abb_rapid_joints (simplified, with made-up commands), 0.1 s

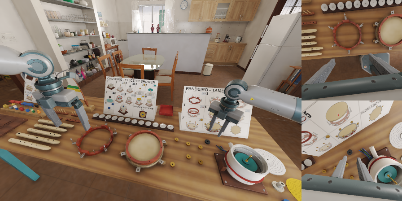R joints 89 49 -85 106 -90 94 -82, 592 -273 114, 1 0 -100, -65 -76 -1, 38. L joints -12 124 17 127 118 -72 42, 419 397 236, 0 0 -100, 0 -100 0, 128. Torso joints 637. Base. Camera 143 14 582, 82 13 -55, 15 -99 0
T_ROB_R: MoveAbsJ [88.7,48.6,-84.8,106.0,-90.1,93.8,-82.4], v10, fine, tool0;
T_ROB_R: g_MoveTo 37.9;
T_ROB_L: MoveAbsJ [-12.2,123.5,16.6,127.5,117.9,-72.1,41.7], v10, fine, tool0;
T_ROB_L: g_MoveTo 128.0;
Set_torso [637.3];
Set_base [0.0,0.0,0.0];

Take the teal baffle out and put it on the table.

T_ROB_R: MoveAbsJ [93.3,53.1,-82.4,111.1,-84.6,98.7,-69.6], v400, fine, tool0;
Set_base [-0.1,0.0,0.0];
